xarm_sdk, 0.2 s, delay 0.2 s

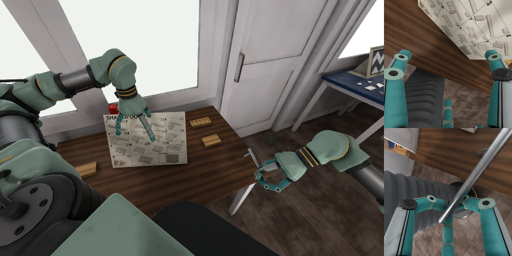R 423 -25 245, -43 57 -70, 47 -53 -71, 7, tips 0 -12 132, 10 6 132, -9 6 132. L 334 436 335, 0 0 -100, 94 34 0, 142, tips 0 82 147, 71 -41 147, -70 -41 147. Base. Head 32 44. Camera 95 44 733, 61 38 -70, 53 -85 0
right.set_servo_cartesian([423.0, -24.7, 245.2, -134.7, -2.3, 39.4])
right.set_gripper_position(42)
right.move_thumb(0.0, -12.0, 131.7)
right.move_index(10.3, 6.1, 131.9)
right.move_middle(-9.1, 5.6, 131.8)
left.set_servo_cartesian([333.8, 436.1, 335.4, -179.9, 0.1, 109.8])
left.set_gripper_position(850)
left.move_thumb(0.0, 82.0, 146.8)
left.move_index(70.6, -40.6, 146.9)
left.move_middle(-70.5, -40.7, 146.9)
base.move(0.0, 0.0, 0.0)
head.move(32.0, 44.0)

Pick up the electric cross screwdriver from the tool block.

right.set_servo_cartesian([423.2, -24.1, 245.6, -134.8, -2.3, 39.4])
right.set_gripper_position(0)
right.move_thumb(0.0, -1.1, 124.6)
right.move_index(-7.8, -5.9, 113.9)
right.move_middle(9.8, -1.5, 115.8)
left.set_servo_cartesian([334.4, 436.6, 335.4, -179.9, 0.1, 109.8])
left.move_thumb(0.0, 81.4, 147.2)
left.move_index(70.9, -40.8, 146.7)
left.move_middle(-70.8, -41.0, 146.8)
base.move(-54.7, 78.0, -14.3)
